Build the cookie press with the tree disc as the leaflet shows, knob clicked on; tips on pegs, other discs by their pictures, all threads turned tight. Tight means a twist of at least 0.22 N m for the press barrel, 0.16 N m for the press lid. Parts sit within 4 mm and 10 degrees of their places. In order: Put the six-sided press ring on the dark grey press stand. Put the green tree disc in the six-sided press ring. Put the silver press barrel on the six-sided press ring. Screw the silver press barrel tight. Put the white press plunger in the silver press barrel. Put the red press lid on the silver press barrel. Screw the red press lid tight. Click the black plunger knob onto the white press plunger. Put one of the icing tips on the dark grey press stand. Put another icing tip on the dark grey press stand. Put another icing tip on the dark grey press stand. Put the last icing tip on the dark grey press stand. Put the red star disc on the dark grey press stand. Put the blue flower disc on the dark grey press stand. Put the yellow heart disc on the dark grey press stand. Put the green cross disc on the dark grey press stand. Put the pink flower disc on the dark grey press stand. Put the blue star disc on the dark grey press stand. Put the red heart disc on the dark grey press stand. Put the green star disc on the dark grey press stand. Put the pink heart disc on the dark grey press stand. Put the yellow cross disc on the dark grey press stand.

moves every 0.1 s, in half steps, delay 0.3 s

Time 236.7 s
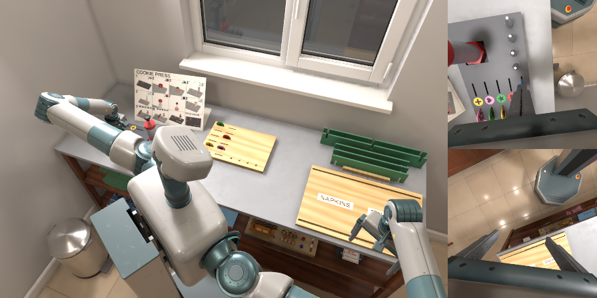C550 R606750347500600500439500580128e596696263 L354815524495600501463500407001e338691463

L499526498
L499526498e504514511
L499516498e503510507
Le501506502
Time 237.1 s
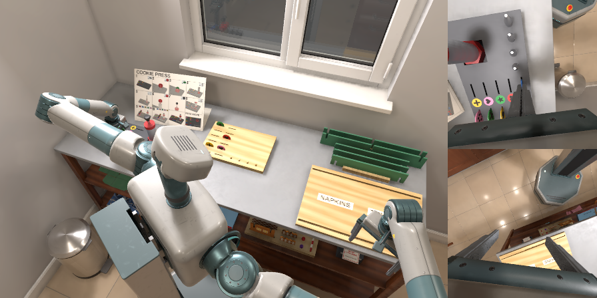C550 R606750347500600500439500580128e596696263 L354818524495600502463500407001e338693464

hold
hold
L499498498
L499500498500500500513
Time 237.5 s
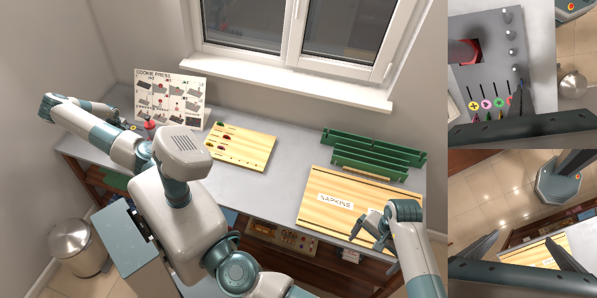C550 R606750347500600500439500580128e596696263 L354821524495600502463500407001e339694465

hold
hold
hold
hold
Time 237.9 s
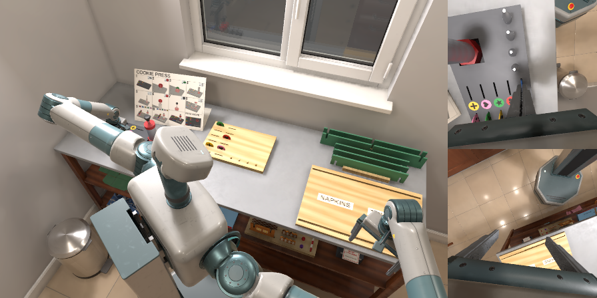C550 R606750347500600500439500580128e596696263 L354821524495600502463500407014e339694465

hold
L501466497
L506438498
L533418496e489466472
L569422495e496472484
L603446495
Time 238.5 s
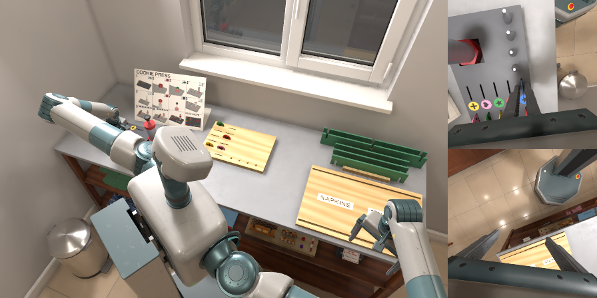C550 R606750347500600500439500580128e596696263 L354820524495600502463500407014e339693465

L624474493499500498500
L634492492
L636496493e529516553
L636496493e530530557
